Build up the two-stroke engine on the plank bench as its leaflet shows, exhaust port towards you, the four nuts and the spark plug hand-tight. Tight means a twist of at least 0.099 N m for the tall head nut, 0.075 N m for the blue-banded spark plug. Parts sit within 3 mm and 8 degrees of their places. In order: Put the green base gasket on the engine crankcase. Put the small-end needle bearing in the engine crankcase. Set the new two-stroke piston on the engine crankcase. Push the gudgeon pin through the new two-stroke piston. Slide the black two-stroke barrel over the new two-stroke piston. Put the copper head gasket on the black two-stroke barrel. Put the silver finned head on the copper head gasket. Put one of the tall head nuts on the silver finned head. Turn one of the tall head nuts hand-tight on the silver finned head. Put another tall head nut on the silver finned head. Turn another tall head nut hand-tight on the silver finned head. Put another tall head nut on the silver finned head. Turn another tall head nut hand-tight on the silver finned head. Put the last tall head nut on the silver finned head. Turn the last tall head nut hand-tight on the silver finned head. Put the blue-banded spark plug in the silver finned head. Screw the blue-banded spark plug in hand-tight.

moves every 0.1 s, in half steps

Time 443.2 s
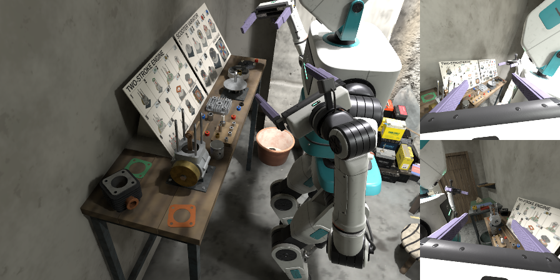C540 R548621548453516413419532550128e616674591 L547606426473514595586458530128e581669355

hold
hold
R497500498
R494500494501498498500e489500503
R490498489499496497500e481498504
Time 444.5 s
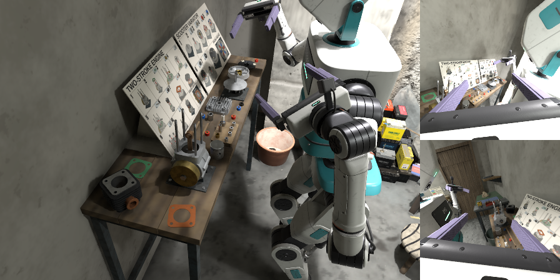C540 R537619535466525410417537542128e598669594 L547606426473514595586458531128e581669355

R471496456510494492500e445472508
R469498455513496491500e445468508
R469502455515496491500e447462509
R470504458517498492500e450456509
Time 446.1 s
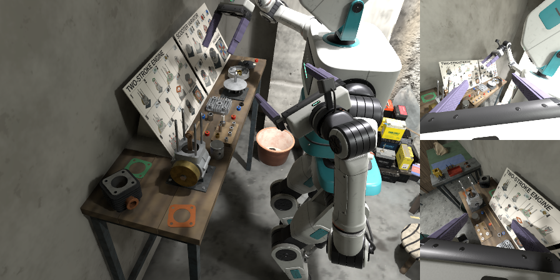C540 R508628519457577453442517580128e569622601 L547606426473514595586458531128e581669355

R471506531517522503500e510452504
R474504533514520504500e512456503
R477500533512520503500e511462502
R477500533510518504500e511470502
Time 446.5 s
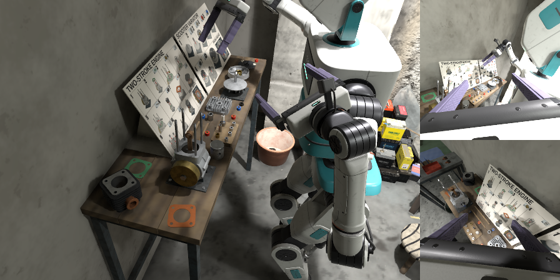C540 R502628526450580469456507589128e571613602 L547606426473514595586458531128e581669355

R481500531510516504500e511474502
R486498526508514503500e509476501
R489496521506510501500e506480499
R491498518505508503500e507484500
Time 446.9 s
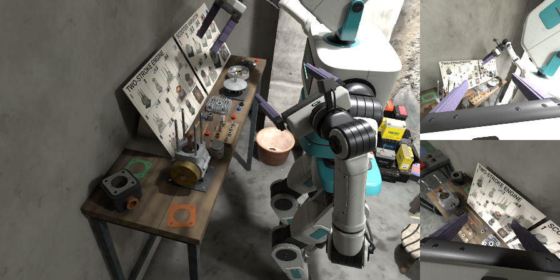C540 R499628532446581478464501593128e573608602 L547606426473514595586458531128e581669355

R494500513503506502500
hold
R499500502
hold
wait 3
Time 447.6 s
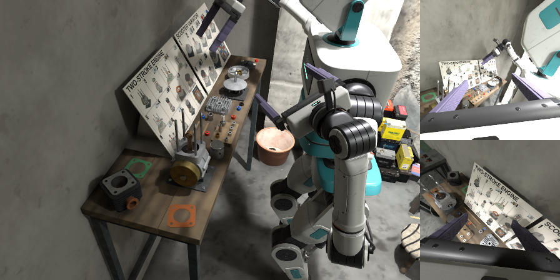C540 R499628533445581480466500594128e574607602 L547606426473514595586458531128e581669355

L497500501
L496500502500502500500
L492498505e488496500
L489496507498502499500e477494500
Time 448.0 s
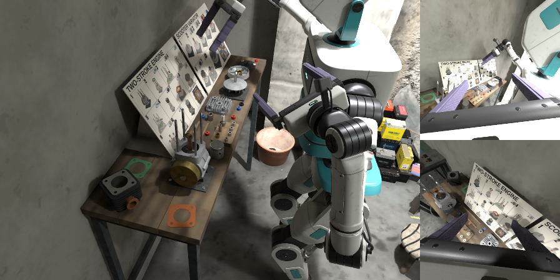C540 R499628533445581480466500594128e574607602 L546605427474514596586458530128e580669355

L486498508498504496500e474492500
L482498510498504496500e474492500
L481498512497504498500e469490500
L477498514497504498500e467488500
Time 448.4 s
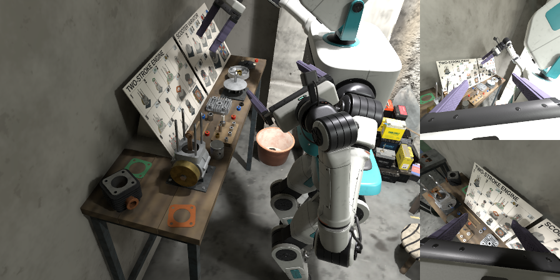C540 R499628533445581480466500594128e574607602 L542605429478517596586457528128e573666355

L473498516495504497500e465484499
L471498520493504496500e462480500
L469500523493502496500e461478502
R500500500 L465504525490502496500e461476502
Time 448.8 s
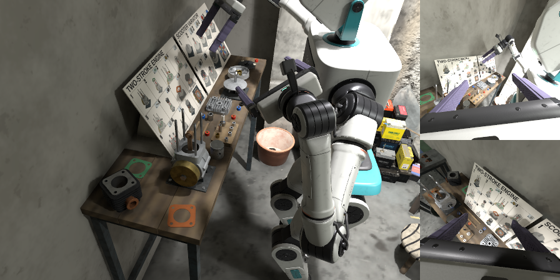C540 R499628533445581480466500594128e574607602 L535605434481523596585456527128e565662354

L464506527489500495500e462472500
L462506526487500494500e460466501
L460508527486498496500e462464500
L457512527483496497500e465460499
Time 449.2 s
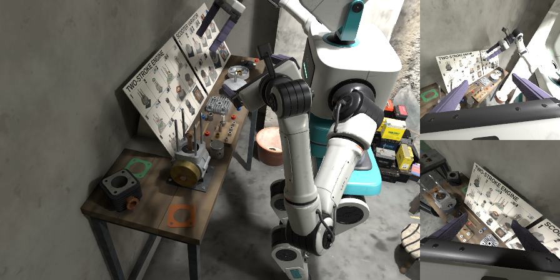C540 R499628533445581480466500594128e574607602 L526607440483534592584456532128e556654354

L455514526482494496500e468458499
L453518522482492496500e472456499
L451520519480490497500
L447522514479486496500
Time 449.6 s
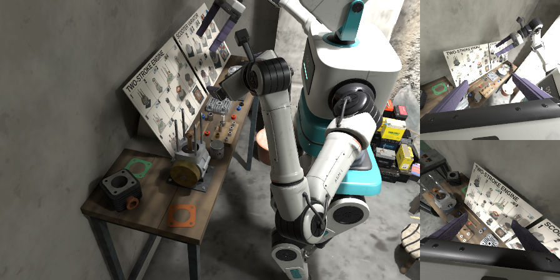C540 R499628533445581480466500594128e574607602 L516611445479549585580459544128e549644354

L445524508478484498500e483452497
L445526501479484499500e493452493
L443526493479482499500e495452492
L441526485477480500500e494456494
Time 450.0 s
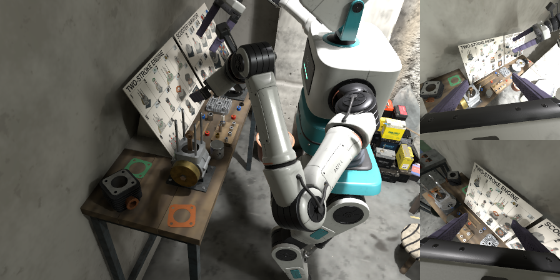C540 R499628533445581480466500594128e574607602 L503617445470563572573467560128e546633354

L443526478478478501500e498454496
L445524471478478501500e506454490
L446522462480476502500e508458491
L448520458482476503500e508466491
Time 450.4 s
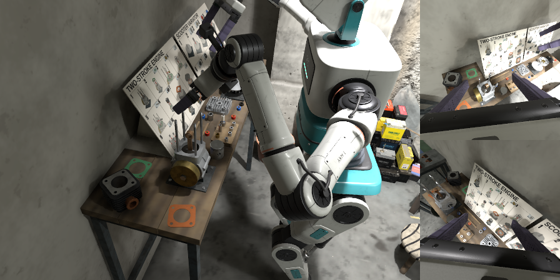C540 R499628533445581480466500594128e574607602 L491622438459573554561478576128e546623352

Re500502500 L450518455483478501500e509468494
L454516453483478501500e508470495
L459512448485478502500e511474493
L464510449486480503500e514474492
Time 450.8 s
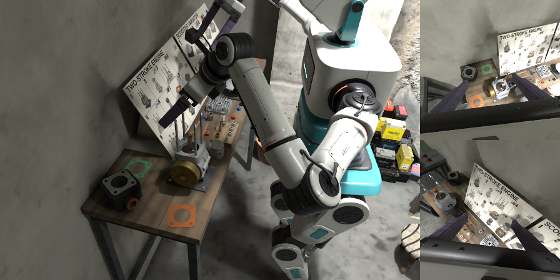C540 R499628533445581480466500594128e574607602 L481626427451578538548488587128e548617351

L467510451487482501500e514474492
L472508454490482501500e509480496
L477504457490484501500e510484495
L482506461492486502500e509488496
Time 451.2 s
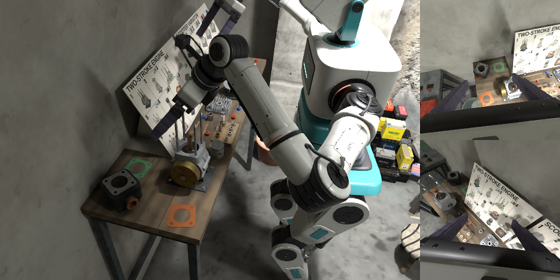C540 R499628533445581480466500594128e574607602 L475627417446581525537496593128e551612350

L485504467493490503500e507494497
L488502474494492501500e503494499
L491502480496494500500e503492499
L495500490497496501500
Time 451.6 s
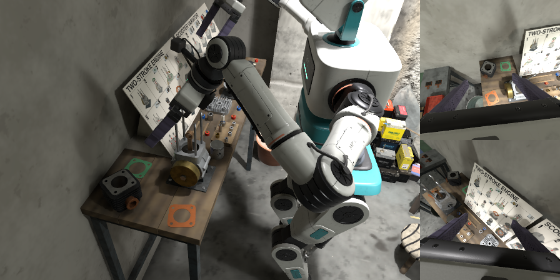C540 R499628533445581480466500594128e574607602 L473628412444581519531500595128e552610349

L498500496
hold
hold
B500500501
B500500505
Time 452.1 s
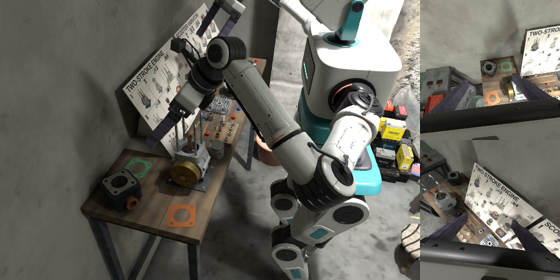C540 R499628533445581480466500594128e574607602 L473628411444581518531500595128e552610349

B500500513
B501500521
L502500497 B501500529
R498500499 B501500537
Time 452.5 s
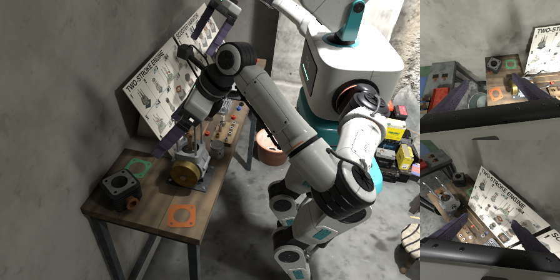C540 R494628524446581476459500591128e566607600 L477628401443581514524500597128e560610346

R499500497 B501500544
B501500551
B501500557
L501500498 B501500562
